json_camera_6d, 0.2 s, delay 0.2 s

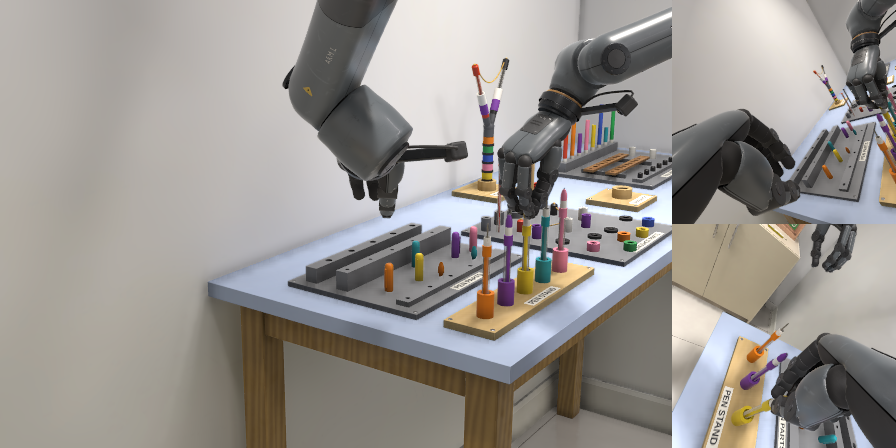R 284 -25 1353, 0 94 34, -85 18 -50, 0, tips 17 41 123, 24 55 124, 6 53 124, -13 40 60. L 60 -33 1127, 11 68 72, 9 72 -69, 14, tips 17 -32 124, 25 -62 124, 6 -62 125, -14 -63 121. Camera 491, -1 -96 -28
{"right": {"position": [0.284, -0.025, 1.353], "rotation": [0.534, 0.287, -0.796, -0.846, 0.180, -0.502], "gripper": 0.000, "thumb": [0.017, 0.041, 0.123], "index": [0.024, 0.055, 0.124], "middle": [0.006, 0.053, 0.124], "ring": [-0.013, 0.040, 0.060]}, "left": {"position": [0.060, -0.033, 1.127], "rotation": [0.991, -0.136, -0.017, 0.086, 0.718, -0.691], "gripper": 0.014, "thumb": [0.017, -0.032, 0.124], "index": [0.025, -0.062, 0.124], "middle": [0.006, -0.062, 0.125], "ring": [-0.014, -0.063, 0.121]}}

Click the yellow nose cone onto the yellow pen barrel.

{"right": {"position": [0.285, -0.022, 1.354], "rotation": [0.534, 0.279, -0.798, -0.845, 0.187, -0.500], "gripper": 0.000, "thumb": [0.018, 0.053, 0.119], "index": [0.023, 0.049, 0.122], "middle": [0.006, 0.047, 0.122], "ring": [-0.013, 0.041, 0.058]}, "left": {"position": [0.059, -0.032, 1.129], "rotation": [0.990, -0.137, -0.017, 0.087, 0.716, -0.692], "gripper": 0.014, "thumb": [0.017, -0.031, 0.123], "index": [0.025, -0.062, 0.125], "middle": [0.006, -0.063, 0.125], "ring": [-0.014, -0.062, 0.121]}}
